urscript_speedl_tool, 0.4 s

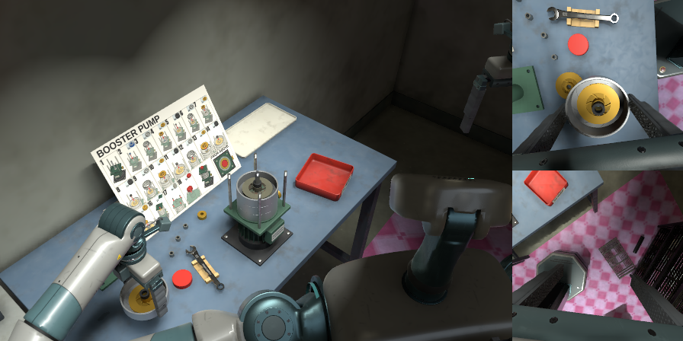R 547 669 854, 0 100 1, 99 0 14, 128. L -258 965 588, 0 100 1, 76 0 -65, 110. Base. Camera 1088, 0 69 72, 100 0 0

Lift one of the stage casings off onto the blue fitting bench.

speedl(in_tool([0.000, 0.000, 0.000, 0.00, 0.00, 0.00]), a=5) # right
rq_move(0) # right
speedl(in_tool([-0.117, 0.014, 0.175, 0.00, 0.00, 0.00]), a=5) # left
rq_move(57) # left
set_base([0.000, 0.000, 0.000])
